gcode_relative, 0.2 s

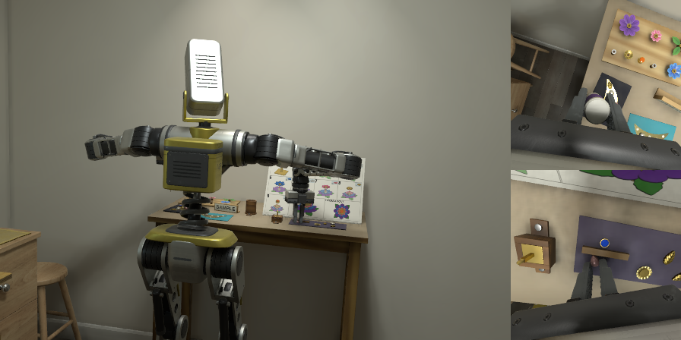R 383 -303 18, 0 1 -100, 39 -92 -1, 13. L 435 267 139, 38 5 -92, 11 -99 0, 30. Base. Camera -1604 -521 492, 97 20 -14, 21 -98 5

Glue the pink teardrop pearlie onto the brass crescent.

T1 G91 G1 X0.1 Y0.0 Z8.0 A0.0 B0.0 C0.0 S9.2
T2 G91 G1 X0.0 Y0.0 Z0.0 A0.0 B0.0 C0.0 S27.7
